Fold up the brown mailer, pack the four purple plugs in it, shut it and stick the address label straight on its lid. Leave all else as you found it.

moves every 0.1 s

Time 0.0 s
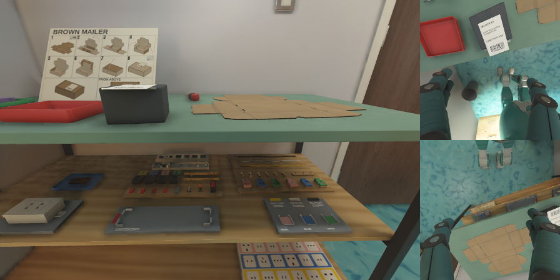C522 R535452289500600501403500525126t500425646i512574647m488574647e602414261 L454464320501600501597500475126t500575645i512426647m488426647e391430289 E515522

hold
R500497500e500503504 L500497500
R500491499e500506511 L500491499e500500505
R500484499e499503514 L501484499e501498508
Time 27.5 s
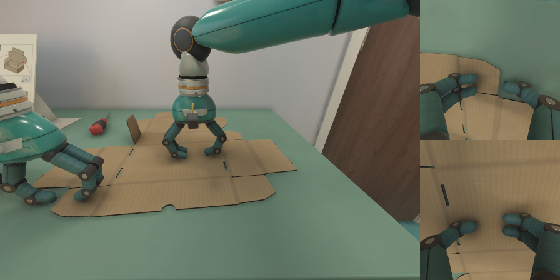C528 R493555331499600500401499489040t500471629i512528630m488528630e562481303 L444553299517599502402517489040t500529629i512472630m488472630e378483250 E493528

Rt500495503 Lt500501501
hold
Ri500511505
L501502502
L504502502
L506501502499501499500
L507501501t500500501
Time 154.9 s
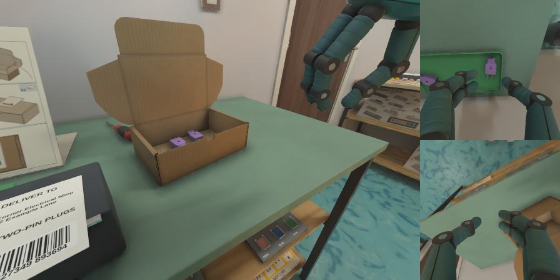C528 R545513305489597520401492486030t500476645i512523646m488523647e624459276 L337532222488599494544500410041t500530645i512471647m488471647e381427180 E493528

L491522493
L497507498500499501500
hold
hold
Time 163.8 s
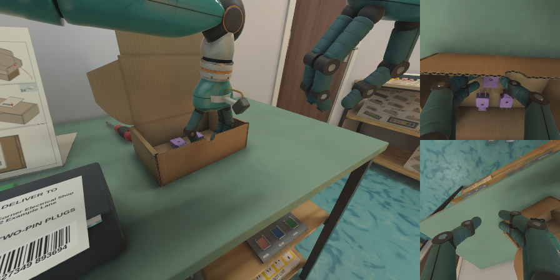C528 R545514305489597520401492486030t500476645i512523646m488523647e624459276 L501546335491599511422500437036t500528646i512474647m488474647e445481288 E493528

L499481500
L498463500t500503500i500498500m500497500e494478504
L493457498e489474504
L486460494t500502500i500498500e482478501
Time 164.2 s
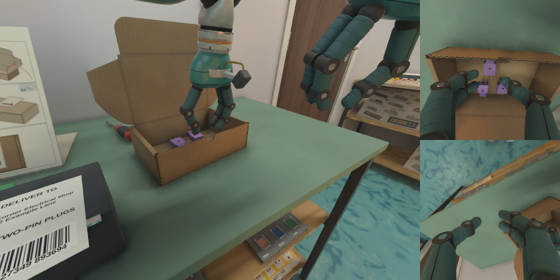C528 R545513305489597520401492486030t500476645i512523646m488523647e624459276 L500532335491599511422500437040t500530646i512472647m488472647e442473289 E493528

L476468487499501500500e470484498
L467477480499502500500e459489495
L460489474499503500500e452495491
L457495470499504500500
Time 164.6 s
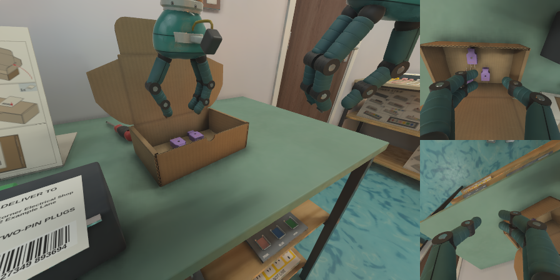C528 R545513305489597520401492486030t500476645i512523646m488523647e624459276 L487522326492599511420500440042t500530646i512471647m488471647e425468286 E493528

L455499468499504500500
L455500467499504500500
L456500467499504500500
L456501467499504500500
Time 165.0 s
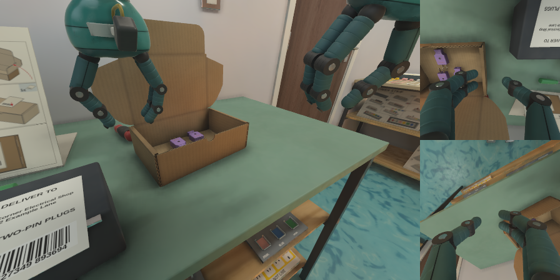C528 R545513305489597520401492486030t500476645i512523646m488523647e624459276 L467522312493599512417501445042t500530646i512471647m488471647e403468277 E493528

L455501468499504500500
L453500470499504500500
L452499473499505500500e459487457
L451500474499505500500e462484452
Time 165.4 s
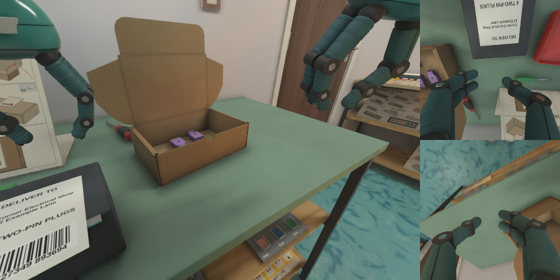C528 R545513305489597520401492486030t500476645i512523646m488523647e624459276 L447522298493599512413500451042t500530646i512471647m488471647e383465259 E493528

L451500476499504500500e465483448
L450500477500504500500e470482444
L450500477500505500500e476478441
L449500477499505500500e483474440
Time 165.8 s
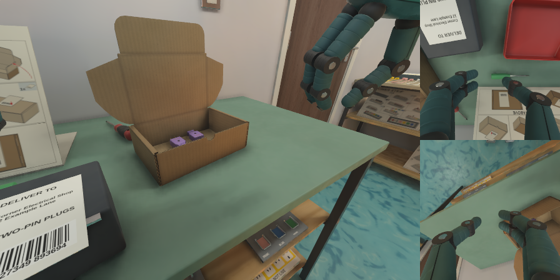C528 R545513305489597520401492486030t500476645i512523646m488523647e624459277 L425521287494599513410500457042t500530646i512471647m488471647e370455234 E493528

L449500477499505500500e491470441
L449500477500504500500
L450501477500504500500
L450499477500505500500
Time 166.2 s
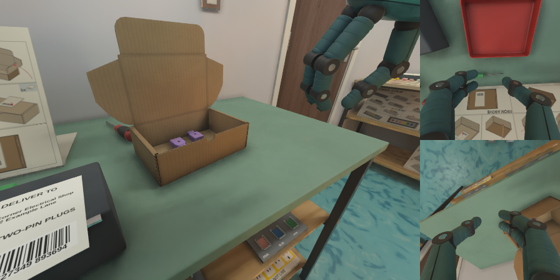C528 R545513305489597520401492486030t500476645i512523646m488523647e624459276 L403522277495599513407500463042t500530646i512471647m488471647e369442209 E493528

L450500477499505500500
L450500476499505500500
L450500476500505500500
L450500476500505500500
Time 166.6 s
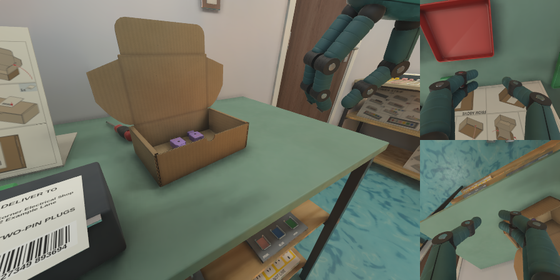C528 R545513305489597520401492486030t500476645i512523646m488523647e624459276 L381522267496599513404500470042t500530646i512471647m488471647e374432192 E493528

L450500476500505500500e509492479
L450500477500505500500e506497483
L449500482500505500500e503500491
L448500488500505500500e498504499
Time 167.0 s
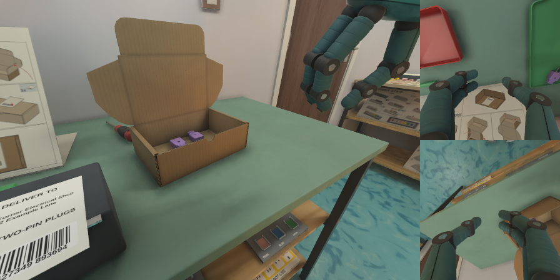C528 R545513305489597520401492486030t500476645i512523646m488523647e624459276 L358522257497599514403501477042t500530646i512471647m488471647e377430186 E493528

L448500495500504500500e493509507
L447500501499504501500
L446501506499504501500
L445501508500504501500
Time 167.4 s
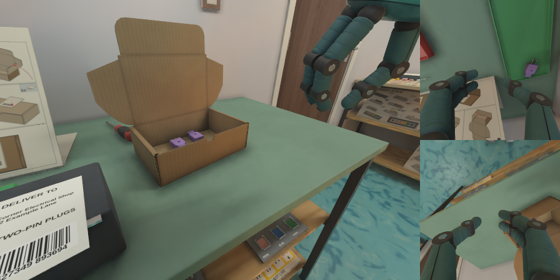C528 R545514305489597520401492486030t500476645i512523646m488523647e624459276 L335522256498599513401501483042t500530646i512471647m488471647e373435191 E493528

L446502507500504501500
L449503506500504501500
L455510504500503501500
L462519501500502501500
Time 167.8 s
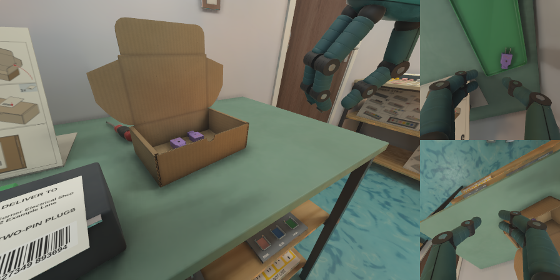C528 R545514305489597520401492486030t500476645i512523646m488523647e624459276 L313524259499599514401501489042t500530646i512471647m488471647e368445205 E493528

L471529497
L479533495
L488522496
L496508498
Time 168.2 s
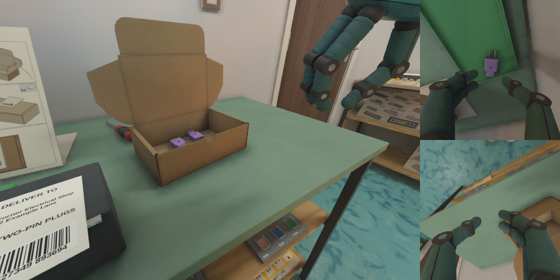C528 R545514305489597520401492486030t500476645i512523646m488523647e624459276 L303536257499599513401500490042t500530646i512471647m488471647e366455215 E493528

hold
hold
hold
hold
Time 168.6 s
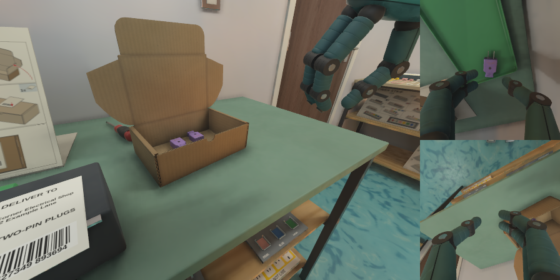C528 R545514305489597520401492486030t500476645i512523646m488523647e624459276 L303536257498599514401500490042t500530646i512471647m488471647e366455215 E493528

L499509499500502500500
L499517498500503500500
L499520499500502500500
L500519499500502500500
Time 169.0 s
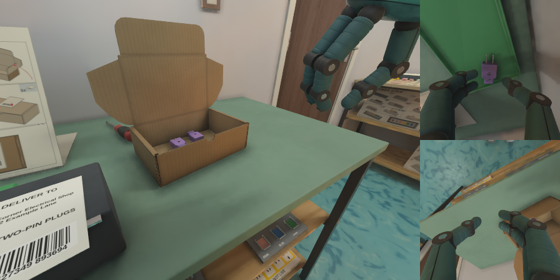C528 R545514305489597520401492486030t500476645i512523646m488523647e624459276 L303543257499599514400500493042t500530646i512471647m488471647e366459217 E493528

L500517499
L500515500
L500509500
hold
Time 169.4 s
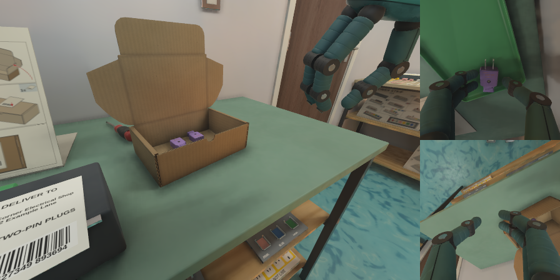C528 R545514305489597520401492486030t500476645i512523646m488523647e624459276 L303548257499599514400500494042t500530646i512471647m488471647e366463218 E493528

hold
Lt500495500i500504500m500504500
Li500510500m500510500
Lt500494500i500505500m500505500
Lt500494500i500505500m500505500
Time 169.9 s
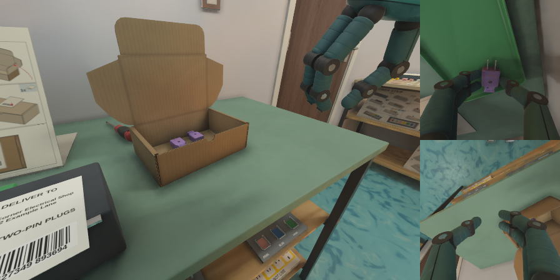C528 R545514305489597520401492486030t500476645i512523646m488523647e624459276 L303548257499599514400500494030t500525646i512478647m488477647e366463218 E493528

Lt500494500i500504500m500504500
Lt500492497i500507498m500507498
Lt500482492i500515494m500515494
Lt500474488i500521492m500521492
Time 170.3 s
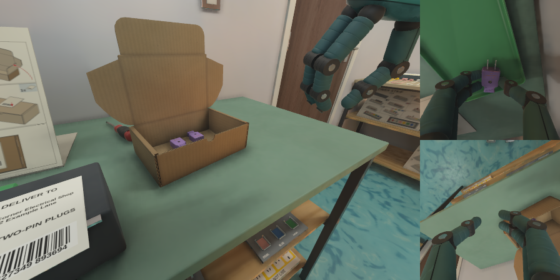C528 R545514305489597520401492486030t500476645i512523646m488523647e624459276 L303548257499599514400500494024t500522645i512480646m488480646e366463218 E493528

L500498500t500477489i500518493m500519493
L500485500t500475489i500519493m500520493
L501470501
L505461502t500475488i500520492m500521492
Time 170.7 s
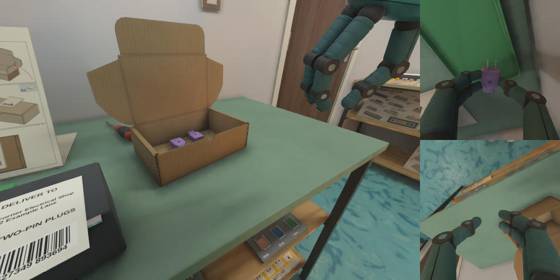C528 R545513305489597520401492486030t500476645i512523646m488523647e624459276 L303539257499599514400499494024t500521645i512480646m488480646e366458216 E493528

L511459504
L519462504500499499500
L528468503500498499500
L538479499500497500500
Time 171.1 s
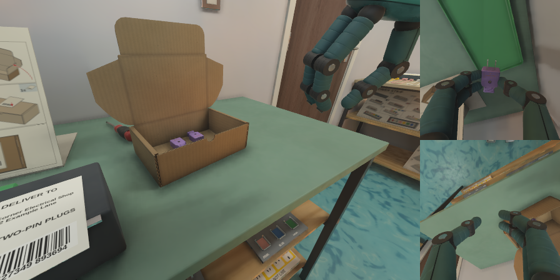C528 R545514305489597520401492486030t500476645i512523646m488523647e624459276 L311525258499599514400500492024t500521645i512480646m488480646e368445206 E493528

L546488496500497500500
L551495495500496499500
L553499494500496499500
L554500494500496499500
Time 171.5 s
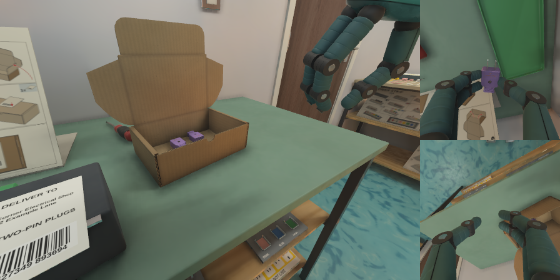C528 R545514305489597520401492486030t500476645i512523646m488523647e624459276 L335522256497599514401499486024t500521644i512480646m488480646e373434193 E493528

L554500495500496499500
L554500499500495499500
L552500504500495499500
L551500512500495499500
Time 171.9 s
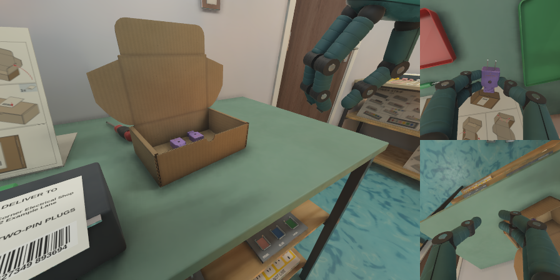C528 R545514305489597520401492486030t500476645i512523646m488523647e624459276 L359522257496599514402499479024t500521644i512480646m488480646e378427187 E493528

L550501518500495499500
L549501522500495500500
L548500523500495500500
L549500524500495499500
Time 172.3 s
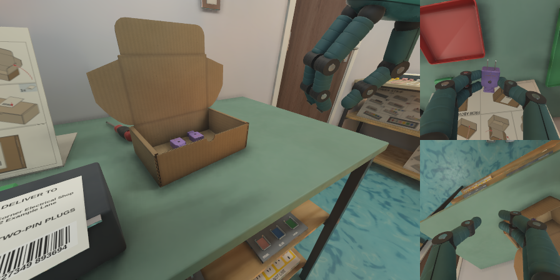C528 R545514305489597520401492486030t500476645i512523646m488523647e624459276 L381522266496599513404500472024t500521644i512480646m488480646e376428192 E493528

L549500524500494499500
L549500523500494500500
L549500523500495500500
L549500523500495500500
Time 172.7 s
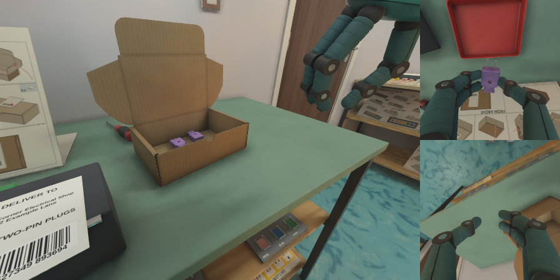C528 R545514305489597520401492486030t500476645i512523646m488523647e624459276 L402522277495599513407500464024t500521644i512480646m488480646e369440206 E493528

L549500523500494500500
L549500523500494500500e499541556
L550500523501495500500e507538559
L550500523501495500500e515534560
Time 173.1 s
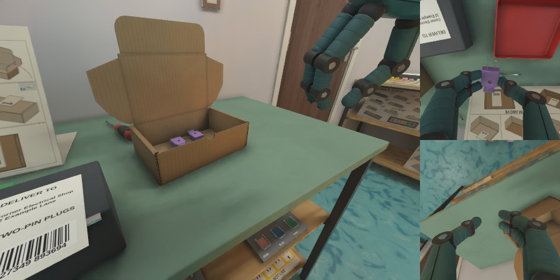C528 R545513305489597520401492486030t500476645i512523646m488523647e624459277 L424521287494599513410500456024t500521644i512480646m488480646e368457230 E493528

L549500522500495500500e523530560
L549500523500495500500e530524558
L550502523500495500500
L548500525501495500500
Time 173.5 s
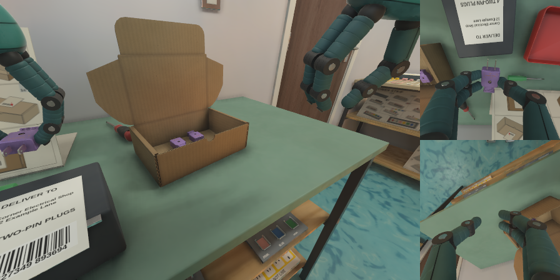C528 R545513305489597520401492486030t500476645i512523646m488523647e624459276 L445522297493599512414500449024t500521644i512480646m488480646e381469256 E493528

L546501526500495500500
L545500529500495500500
L543500532501495500500
L542500534501496500500
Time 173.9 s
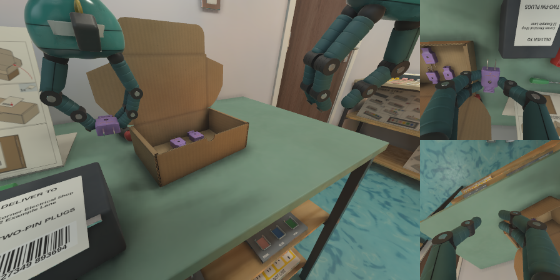C528 R545513305489597520401492486030t500476645i512523646m488523647e624459276 L465522311492599511418500442024t500521644i512480646m488480646e399474274 E493528

L541501534501496500500
L540503533501496500500
L539505530501497500500
L536510524501498499500
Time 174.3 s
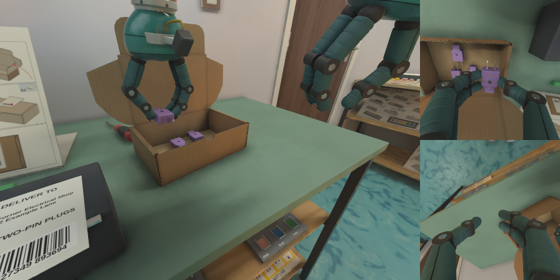C528 R545513305489597520401492486030t500476645i512523646m488523647e624459276 L482523325491599511421499438024t500521644i512480646m488480646e420475284 E493528

L531514518501498499500
L518511510e520501505
hold
hold
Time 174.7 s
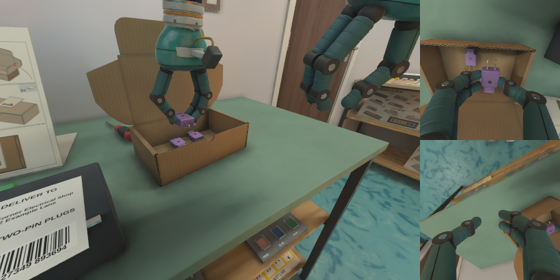C528 R545513305489597520401492486030t500476645i512523646m488523647e624459276 L489527329491599511422500437024t500521644i512480646m488480646e429476287 E493528

L499500500
L500502500t500476489i500521492m500522491
L499513500
L498524499
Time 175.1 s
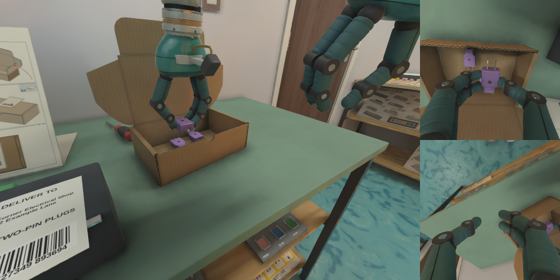C528 R545514305489597520401492486030t500476645i512523646m488523647e624459276 L488531329492599511422500437024t500521644i512480646m488480646e428477286 E493528

L499529499
L499529499
L499526499
L500523499
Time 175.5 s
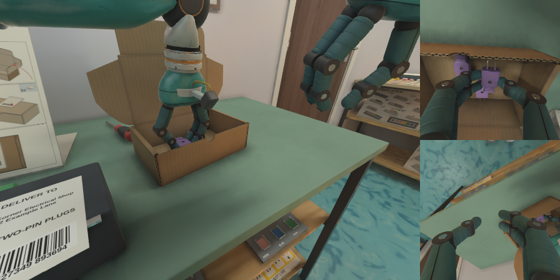C528 R545514305489597520401492486030t500476645i512523646m488523647e624459276 L488543328491599511422500437024t500521644i512480646m488480646e428484285 E493528

L500519500
L500515500t500482493i500516494m500517494
L500508500t500494498i500506498m500506498
L500503500t500501500i500499500m500499500
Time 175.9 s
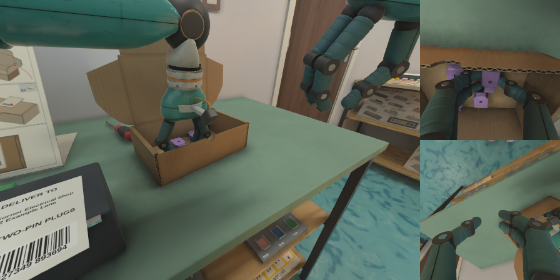C528 R545513305489597520401492486030t500476645i512523646m488523647e624459276 L488548328491599511422500437025t500522645i512480646m488479646e429487284 E493528

Lt500502500i500498500m500498500
Lt500502500i500497500m500497500
Lt500502500i500497500m500497500
hold
